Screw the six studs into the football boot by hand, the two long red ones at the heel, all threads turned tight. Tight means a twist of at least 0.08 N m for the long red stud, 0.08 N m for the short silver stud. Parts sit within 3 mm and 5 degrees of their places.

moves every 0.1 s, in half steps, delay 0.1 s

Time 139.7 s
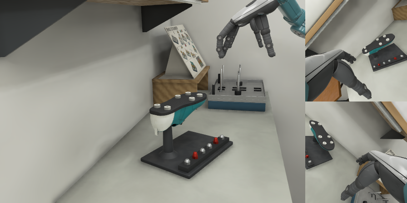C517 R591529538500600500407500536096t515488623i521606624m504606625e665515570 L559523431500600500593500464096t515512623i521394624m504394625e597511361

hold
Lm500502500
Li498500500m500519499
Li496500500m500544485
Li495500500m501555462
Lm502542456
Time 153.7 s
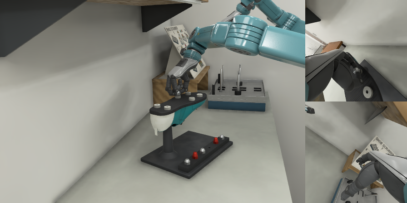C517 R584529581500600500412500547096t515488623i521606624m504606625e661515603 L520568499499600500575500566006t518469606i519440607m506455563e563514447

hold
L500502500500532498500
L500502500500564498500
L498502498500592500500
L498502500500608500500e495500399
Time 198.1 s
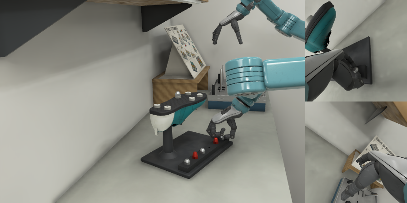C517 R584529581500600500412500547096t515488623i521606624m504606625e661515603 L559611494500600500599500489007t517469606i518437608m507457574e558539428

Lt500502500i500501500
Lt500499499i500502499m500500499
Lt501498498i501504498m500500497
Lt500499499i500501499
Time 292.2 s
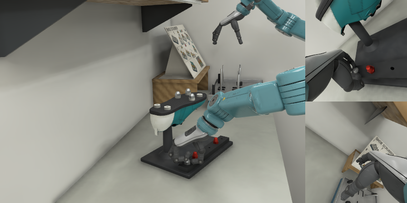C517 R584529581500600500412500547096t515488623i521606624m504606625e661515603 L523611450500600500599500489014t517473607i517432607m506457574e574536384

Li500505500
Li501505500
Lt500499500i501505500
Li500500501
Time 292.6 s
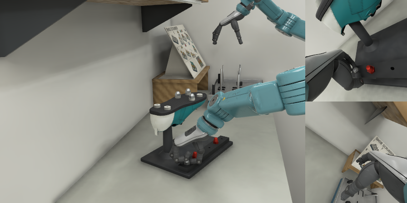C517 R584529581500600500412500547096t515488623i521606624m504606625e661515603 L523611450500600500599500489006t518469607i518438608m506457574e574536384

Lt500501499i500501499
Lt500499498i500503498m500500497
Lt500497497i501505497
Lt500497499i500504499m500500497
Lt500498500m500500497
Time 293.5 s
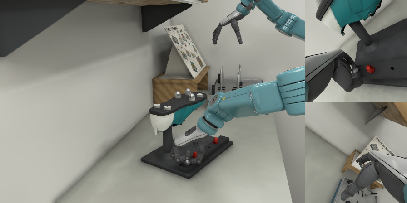C517 R584529581500600500412500547096t515488623i521606624m504606625e661515603 L523611450500600500599500489005t518468606i518439608m507457569e574536384

hold
L500496500
L500488500
L500474500500498500500
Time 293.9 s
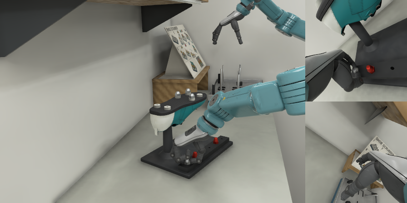C517 R584529581500600500412500547096t515488623i521606624m504606625e661515603 L523611450500600500599500489005t518468606i518439608m507457566e574536384

L502460502500496500500
L516446507500492500500
L531436514500488500500
L545426524500484500500
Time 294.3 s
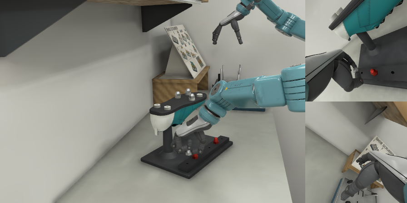C517 R584529581500600500412500547096t515488623i521606624m504606625e661515603 L525602451500600500600500493005t518468606i518439608m507457566e575534383

L551420531500480500500i501503498m500499500e487468519
L552414537500478500500t500498499i501504498m500499499e478458535
L546412540498476498500m500499498e474452546
L544412541498474498500t500497499i500505498e473448554
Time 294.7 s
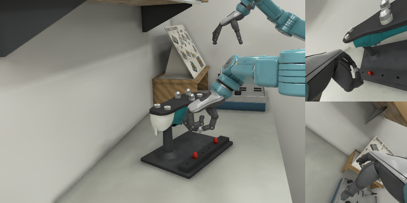C517 R584530581500600500412500547096t515488623i521606624m504606625e661515603 L535585458499600501600500508005t518468606i518439607m507456566e573528386

L543410543500472500500m500500498
L540414551500470500500t500496498i501506497
L534424563500472498500t500495498i501507497m500500498
L521444581500472498500e484426609
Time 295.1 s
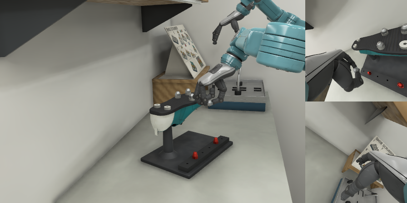C517 R584529581500600500412500547096t515488623i521606624m504606625e661515603 L544567467499600500596500528005t518468606i518439608m507455564e568518398

L507464594500472498500t500496498i501506497e497418623
L493484603500474500500t500495498i501507497e500440630
L485498605500476500500e506460627
L482506591500480500500e507480615
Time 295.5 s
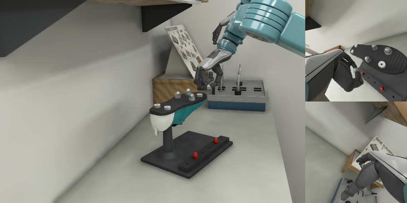C517 R584529581500600500412500547096t515488623i521606624m504606625e661515603 L545560487500600500589500546005t518468606i518439608m507455563e566503423

L483508572500482502500e507498590
L485510548500484502500e503508560
L484508525502488500500
L492504510502494500500
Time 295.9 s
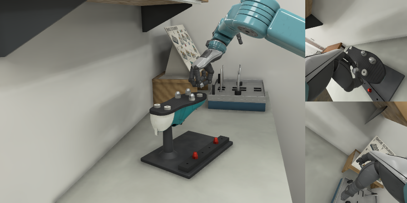C517 R584529581500600500412500547096t515488623i521606624m504606625e661515603 L541562500500600499582500557005t518468606i518440608m507455563e567502442

Lt500496498i501506497
L500500500t500498499i501504498m500500501
Lm500500502
Lm500500503
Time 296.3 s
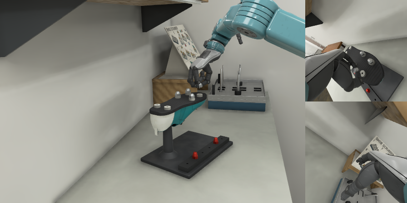C517 R584529581500600500412500547096t515488623i521606624m504606625e661515603 L541562501500600500581500559005t518468606i518439608m507455563e567502444

hold
L500500500m500500502
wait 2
L500506500
L500514500
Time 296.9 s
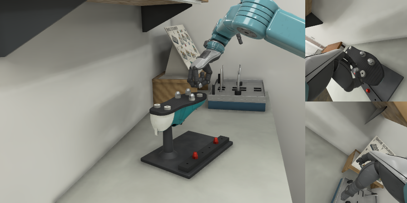C517 R584529581500600500412500547096t515488623i521606624m504606625e661515603 L541562501500600500581500558005t518468606i518439608m507455566e567502444

L500522500
L500524500
L500524500
L500522500
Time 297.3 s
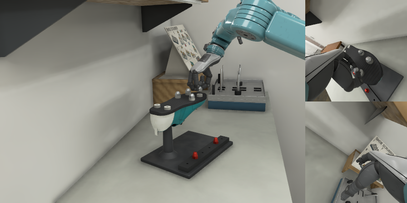C517 R584529581500600500412500547096t515488623i521606624m504606625e661515603 L541566501500600500581500558005t518468606i518439608m507455566e566504444

L500514500
L500504500
hold
Lt500497499i500505498
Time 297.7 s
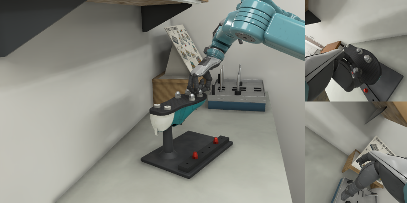C517 R584529581500600500412500547096t515488623i521606624m504606625e661515603 L540568501500600500581500558005t518468606i518439608m507455566e566505445

L500502500i501506498m500500498
Lt501496498i501506497
Lt501495498m500500497
Li501507497
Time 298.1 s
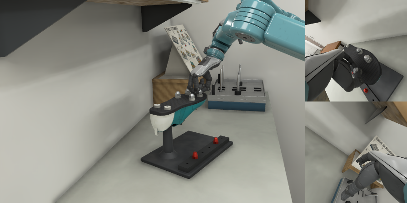C517 R584529581500600500412500547096t515488623i521606624m504606625e661515603 L540568501500600500581500558005t518468606i518440608m507455565e566505445

hold
hold
L500500500500530500500
L498500500500564500500
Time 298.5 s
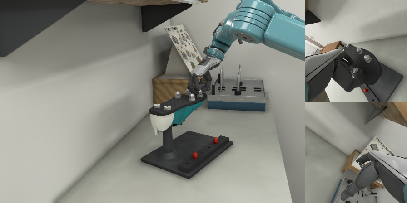C517 R584529581500600500412500547096t515488623i521606624m504606625e661515603 L540568501500600500582500557005t518468606i518440608m507455563e566505445

L498500498500592500500e493500418
L498502500500608500500
L498502500500616500500e496520393
L498502500500616500500
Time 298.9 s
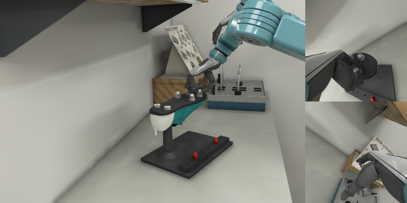C517 R584529581500600500412500547096t515488623i521606624m504606625e661515603 L540568501500600500600500493005t519468606i518440608m507455563e564506429

L498502502500610500500t499496499i501506497
L498502502500604498500e504534432
L498500502500598498500
L498500502500594500500
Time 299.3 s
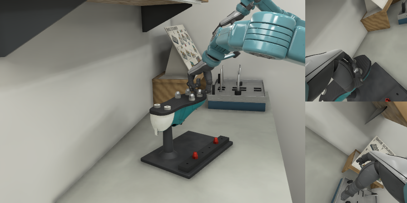C517 R584529581500600500412500547096t515488623i521606624m504606625e661515603 L540568501500600499566499425005t518468607i518440608m507455563e564513412

L498500502502592500500t500497499i501504498
L500502502502594500500t500499500i500501500e483558509
L500500502500580502500t500501500i500499500
L500500500500516502500t500502500i500498500
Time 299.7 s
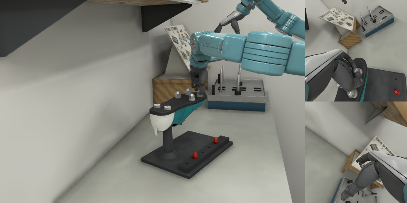C517 R584529581500600500412500547096t515488623i521606624m504606625e661515603 L540568502501600500507500400006t518468607i518439608m507455563e562521409

L500498498498448500500t500503500i500498500
L502496498500414500500t500503500i500497500
L502496498500408500500t499505500i499494500m500501502e512456498
L500498498500404500500t499503500m500501506
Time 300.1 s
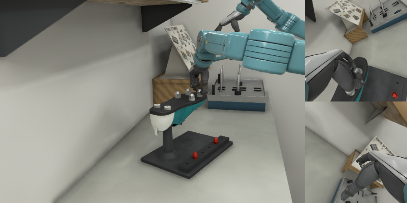C517 R584529581500600500412500547096t515488623i521606624m504606625e661515603 L540568501500600500539500408011t519472607i518436608m507456563e563520408

L500498498500398500500e497474537
L502500500500392502500m500500506
L502502500500386502500m500500506
L502502502500384500500t500495500i501505500
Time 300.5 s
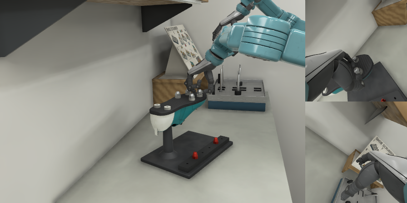C517 R584529581500600500412500547096t515488623i521606624m504606625e661515603 L540568501500600500591500458015t518474607i517432608m507457570e563514415

L502502502500382500500e500478606
L502502500500388500500i501505500
L504502499498402500500t500500499e511486592
L504502499498438500500i500502499e513482561
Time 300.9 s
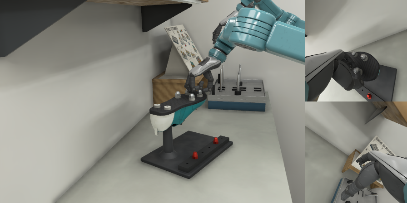C517 R584529581500600500412500547096t515488623i521606624m504606625e661515603 L540568501500600501593500537009t518471607i518437608m507457574e563510435

L500500500500502500500t500497498i500504498m500500497
L498500500500558500500t501495498i501506497e499490451
L498502498500594498500m500500497
L498500500500610500500t500495498i501505498m500500497
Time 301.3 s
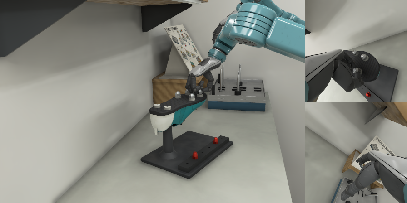C517 R584529581500600500412500547096t515488623i521606624m504606625e661515603 L540569501500600500596500527006t518469606i518440607m507457571e564507438

L498500500500618500500m500500497
L498500502500616500500m500500497
L498500502502612500500i501506498m500500497
L498500502502608500500e505534440
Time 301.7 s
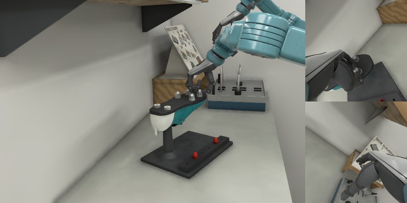C517 R584529581500600500412500547096t515488623i521606624m504606625e661515603 L540568501500600499586499448005t518468606i518439607m507457568e563513417

L498500502500602500500m500500497
L498500502500596500500t501496498
L498502502500594500500t500498499i500503499m500500499
L498502502502594500500t500500499i500499500m500500502
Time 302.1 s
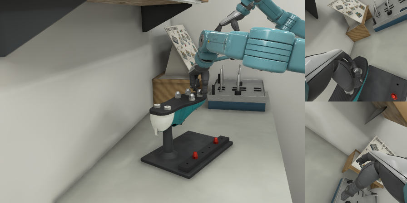C517 R584529581500600500412500547096t515488623i521606624m504606625e661515603 L540568501501600500531499405005t518468606i518439608m507457564e563520408

L500500502502552502500t500501500m500500502
L498498500500480502500t499502500i500498500e505484493
L500496498498426500500t499503501i500498500
L502496498498408500500t499504501i499496500
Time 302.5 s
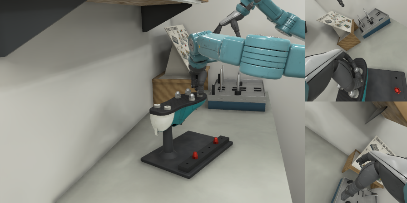C517 R584529581500600500412500547096t515488623i521606624m504606625e661515603 L539568501500600500516500401007t518470606i518438608m507457566e562523410

L502498498500406500500t499504500i499495500m500500503
L502500500500402500500m500500505e499476527
L502500500500396500500m500500506
L502500500500390500500m500500505
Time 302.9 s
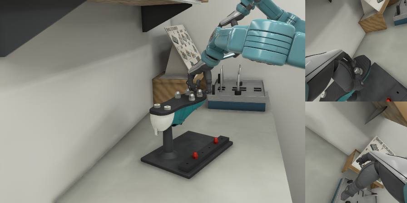C517 R584530581500600500412500547096t515488623i521606624m504606625e661515603 L540568501501600499575499434014t517474606i517433608m507457570e564516410

L500500500500384500500t500498500i500502500
L502502500500382500500t501495500i501505500e497474604
L504504499500382500500i501505500
L504502499498394500500i501505500e506490599
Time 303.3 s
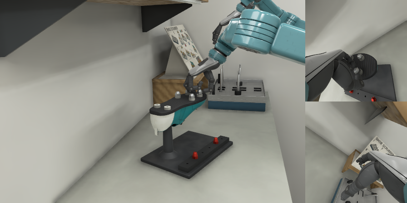C517 R584529581500600500412500547096t515488623i521606624m504606625e661515603 L540568501501600501600499509010t517471607i518435608m507457574e562511427

L504502501498414500500t500501499i500501499e514484583
L500502502498470500500t500500499i500502499m500500499e513478536
L500500500500532500500t501496498i501505498m500500497
L500502498500580498500t501495498i501505498
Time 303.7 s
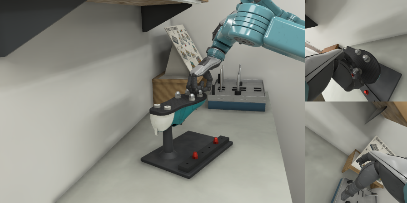C517 R584529581500600500412500547096t515488623i521606624m504606625e661515603 L540568501500600500588500548008t517471606i518438607m507457573e564507442

L498500498500604498500t501495499i501505498m500500497
L498500500500614500500t500495499i500505498m500500497
L498500500502618500500m500500497
L498502500502614500500t500495498i501506498m500500497
